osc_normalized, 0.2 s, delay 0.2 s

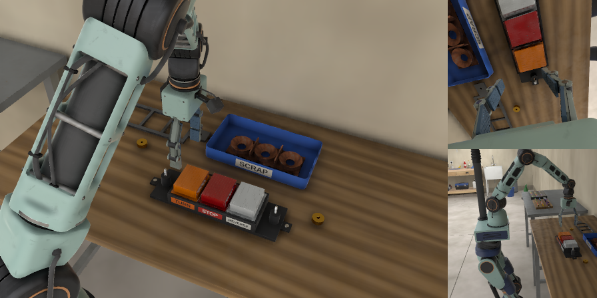R 510 12 983, 1 1 -100, -100 1 -1, 91. Base. Camera -139 -317 1660, 69 25 -68, 38 -93 4

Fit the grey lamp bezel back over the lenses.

[0.230, 0.238, -0.003, 0.000, 0.007, 0.001, -0.67, 0.000, 0.000, 0.000]
